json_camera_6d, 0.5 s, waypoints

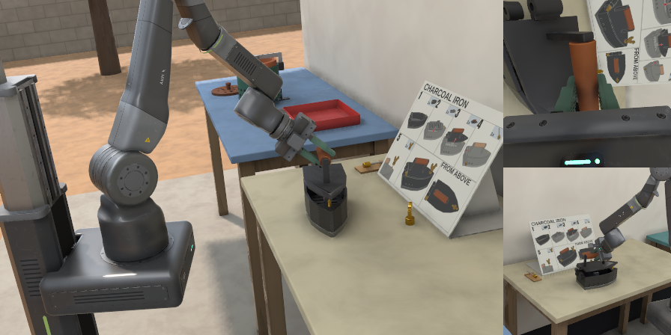R 187 -25 1444, 82 54 18, 57 -76 -30, 27. Camera 1469, -10 -93 -36
{"arm": {"position": [0.187, -0.025, 1.444], "rotation": [0.022, -0.354, 0.935, 0.569, -0.764, -0.303], "gripper": 0.027}}

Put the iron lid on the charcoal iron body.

{"arm": {"position": [0.187, -0.016, 1.447], "rotation": [0.022, -0.354, 0.935, 0.568, -0.765, -0.304], "gripper": 0.001}}
